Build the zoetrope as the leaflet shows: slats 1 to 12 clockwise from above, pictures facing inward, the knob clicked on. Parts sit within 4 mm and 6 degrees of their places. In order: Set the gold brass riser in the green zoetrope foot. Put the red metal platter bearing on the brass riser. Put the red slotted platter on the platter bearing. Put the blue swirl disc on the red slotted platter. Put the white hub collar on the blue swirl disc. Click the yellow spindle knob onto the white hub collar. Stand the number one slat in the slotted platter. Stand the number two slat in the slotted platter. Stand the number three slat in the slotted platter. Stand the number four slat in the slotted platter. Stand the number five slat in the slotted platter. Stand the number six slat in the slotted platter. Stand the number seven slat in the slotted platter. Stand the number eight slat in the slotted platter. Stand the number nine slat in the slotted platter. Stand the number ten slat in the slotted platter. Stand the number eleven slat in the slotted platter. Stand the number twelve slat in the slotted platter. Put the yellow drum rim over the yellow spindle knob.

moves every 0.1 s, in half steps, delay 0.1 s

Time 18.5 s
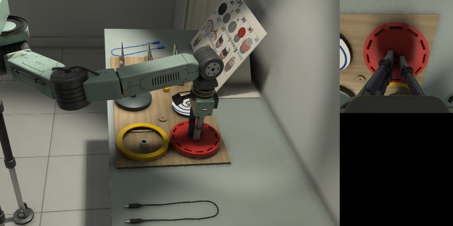C538 R538695475500600500514500401013e451648456

hold
hold
R499484503
R496458506
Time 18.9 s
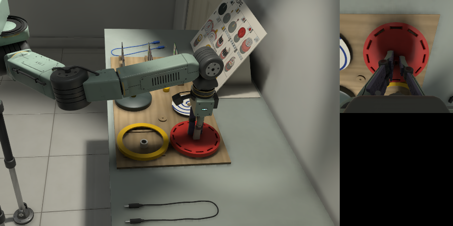C538 R538694475500600500514500401012e451647456

R483428518
R462410538
R439414558
R419436575500500500500e458454482
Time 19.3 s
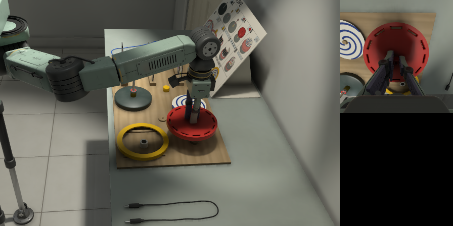C538 R531677483501600500514499401012e447639456

R410462586
R406480592
R403490595
R402498593
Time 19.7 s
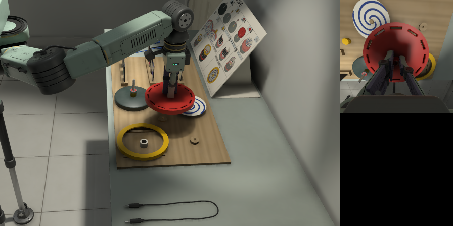C538 R515672498501600499514499401012e441634452

R402500593
R404502593
R417500580e491480505
R435500564
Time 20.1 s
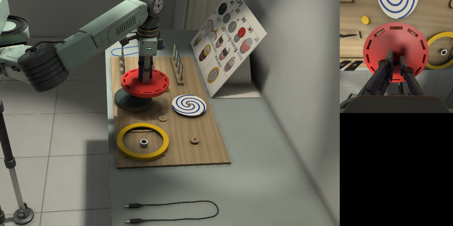C538 R493672519501600499514499401012e436629451

R459504541
R483510518
R497510503
hold
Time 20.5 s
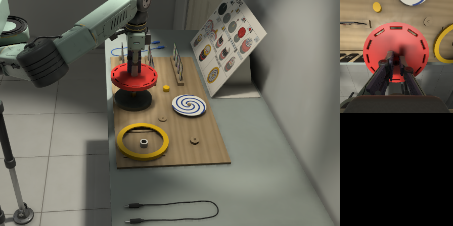C538 R488674524500600500514500401012e436629452

R500500500
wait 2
R500502500
R500504500498502501500
R500508500
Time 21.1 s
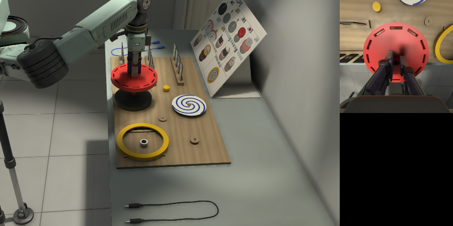C538 R488674524500600500514500401012e436629452

R500508500
R500506500
R500504500
hold
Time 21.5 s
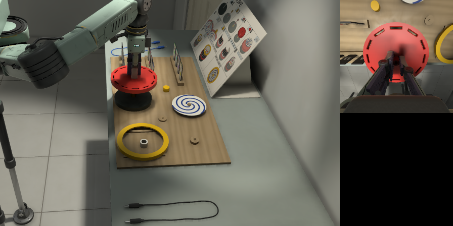C538 R488676524500600499513499401012e436629452

hold
R500524500
R500546500
R502550499
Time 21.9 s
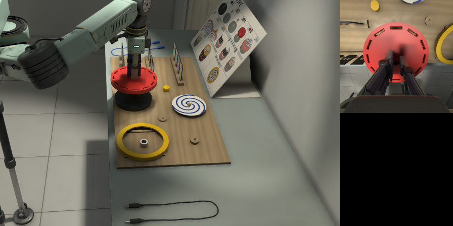C538 R487679524500600499513499401012e437631451

R500536500
R500518500
hold
hold
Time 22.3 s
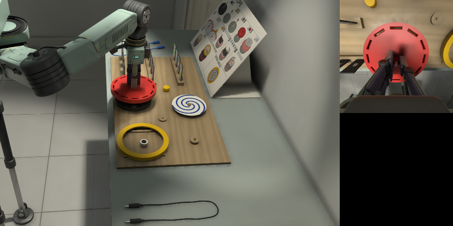C538 R487686524500600499513499401012e437633450

R500502500500500500510
R500502500500500500507
hold
hold
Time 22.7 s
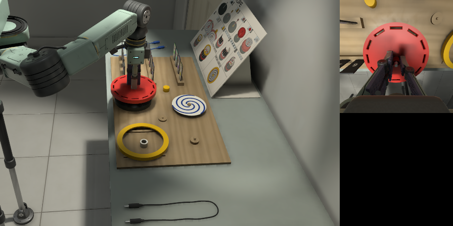C538 R488686524500600499513499401019e437634450

R500488500500500500540
R500466500500500500540
R504452501500500500540e496476508
R508454499500500500540e497476509
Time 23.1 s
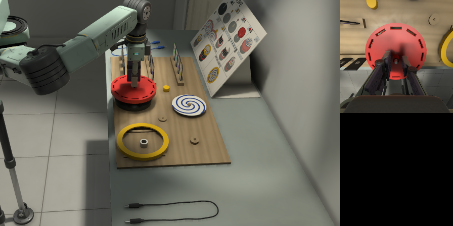C538 R488680524500600499513499401031e437631451

R528468495500500500540
R556484492500500500540
R587496488500500500540
R607508486500500500540
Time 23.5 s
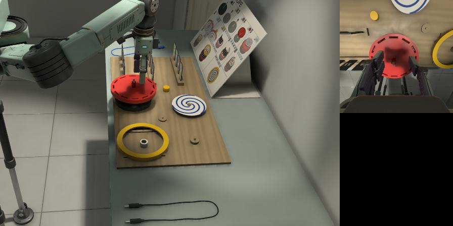C538 R496675523500600499513499401062e439630453

R615520483500500500540
R612534482499500498540
R600554484499500498536
R574576488
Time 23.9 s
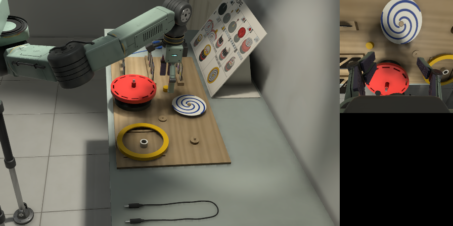C538 R519680520499600500513500401097e451634461

R548582493
R524568496
R508548499501500496500
R502530499e495506491
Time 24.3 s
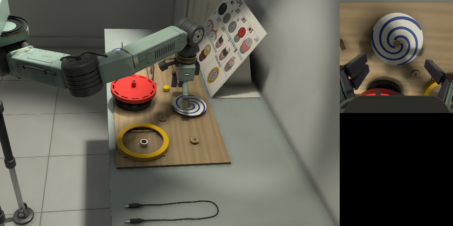C538 R528696518499600500513500401120e457643464

R500516500
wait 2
R500500500
hold
R500506500
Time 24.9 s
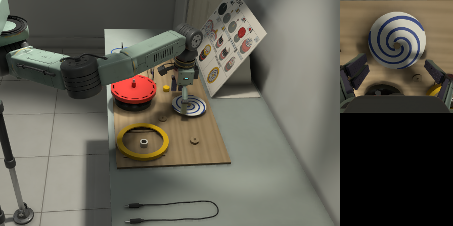C538 R528698518500600500513500401120e456643463

R500514500
R500520500
R499520498
R506516498
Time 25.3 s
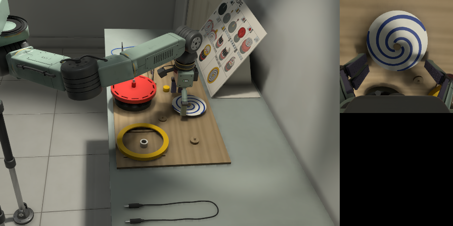C538 R528701518500600500513500401120e456645463

R519508500
R528502503
R528500503
R524500503
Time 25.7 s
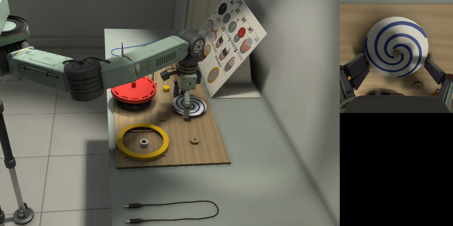C538 R532703518500600500513500401120e459646466

R524500503
R520500502500500500494
hold
R502500499499500498493
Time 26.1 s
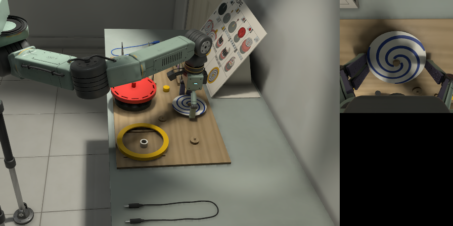C538 R536703519500600500513500401120e461647468

R502500499
hold
hold
R500488500
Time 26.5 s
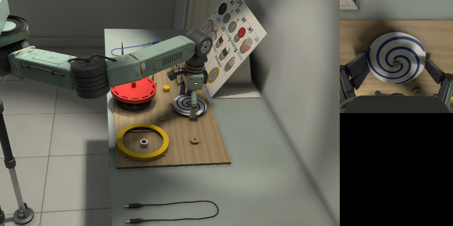C538 R536703519500600500513500401119e461647468

R498464501
R485434501
R463412504
R435414507
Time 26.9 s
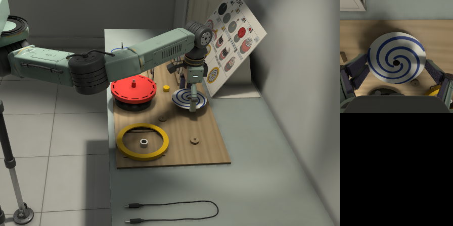C538 R533691519501600500513500401119e459641467

R409432511
R391460513
R380482514
R376496513
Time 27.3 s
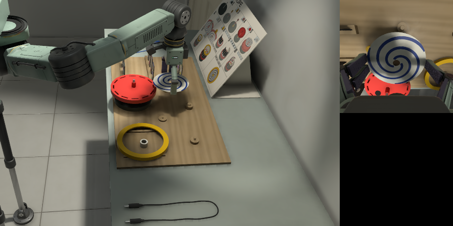C538 R512681522502600499513499401119e448634458

R380502514
R394502512
R421502509e466490480
R449506506
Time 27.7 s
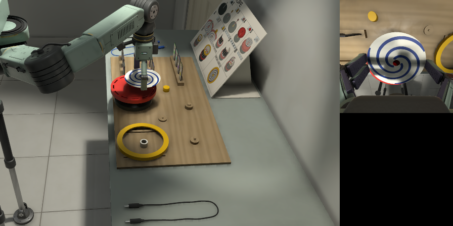C538 R491681524502600499513499401119e438632451

R478510503
R494512502
R500506500501500502500
hold
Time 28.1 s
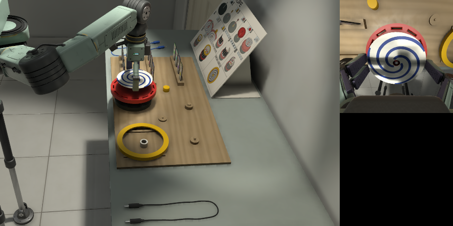C538 R488683525500600500513500401119e437632450

R500500500
hold
R500506500494500500500
R496512501480500498500
R496516501474500498500
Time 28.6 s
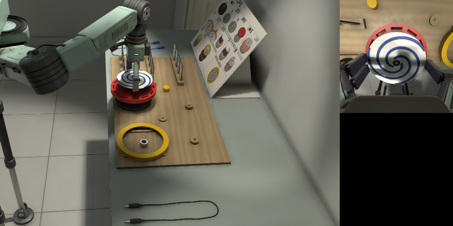C538 R488683524500600498513498401119e437632451

R498514501476500497500e524484528
R499508498485500499500e520504515
R501504496e513518500
R501502496504500501500e502524487
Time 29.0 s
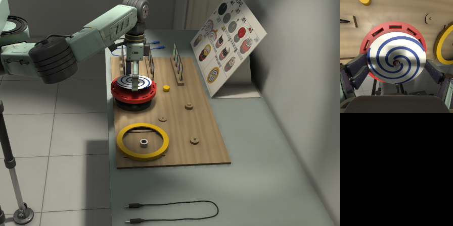C538 R487686524502598482513482402119e442630456

R501502497515500501500
R500502500522500503500
R500504500522500503500
R501504502518500503500
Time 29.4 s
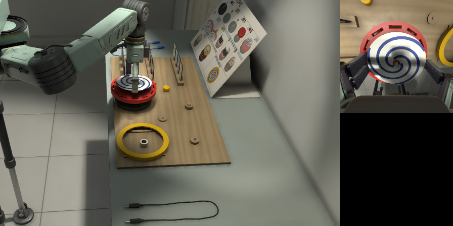C538 R487687524500600494513494401119e440636451

R501502502509500501500
hold
R500500500
hold
R500508500
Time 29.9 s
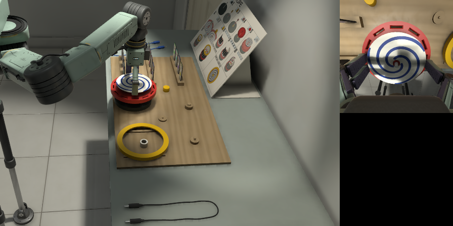C538 R487687524499600499513500401119e439638449

R500520500
R501524502
R501514502
R500504500
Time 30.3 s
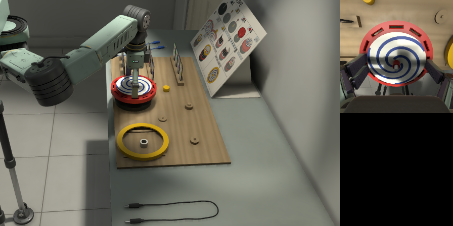C538 R487690524499600500513500401119e439640449

hold
hold
R500504500500500500510
hold
R500488500
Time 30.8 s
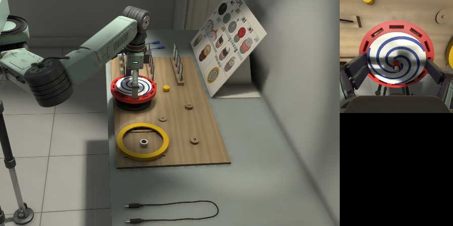C538 R487690524500600500513500401120e439640449

R500462500
R500436500
R500422500
R500432494
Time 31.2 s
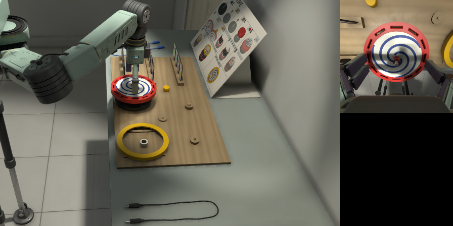C538 R487681524500600500513500401120e439635450

R503460482
R508488460500500500460
R514510432500500500460
R519524412500500500460e459526465
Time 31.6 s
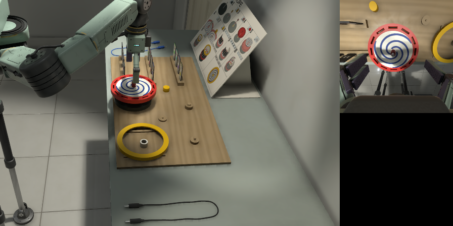C538 R488674519500600500513500401118e435636447

R520530407500500500460
R519532405498500501460
R517536406498500501460e450504474
R519536405500500500460e449496479
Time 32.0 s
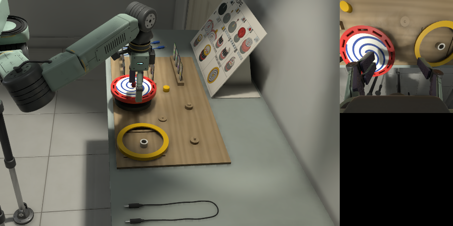C538 R492680499499600500513500401085e425640441

R519534405499500498463
R520536407
R519538405
R517532417
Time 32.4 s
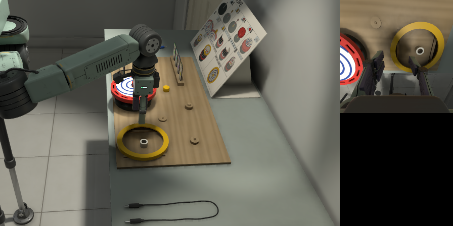C538 R496688480500600500513500401049e418645437

R513526430
R511516456
R505508482
hold
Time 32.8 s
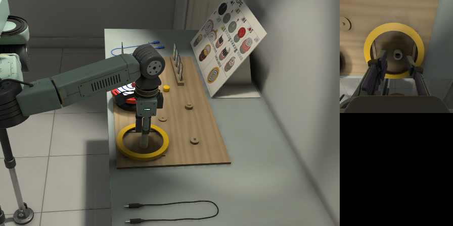C538 R499693467500600500513500401044e416648435

hold
hold
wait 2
R503498501
hold
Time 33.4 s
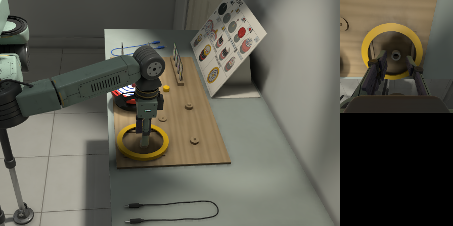C538 R499693467500600500513500401044e416648435

hold
hold
R498516501500500500489
R498532501
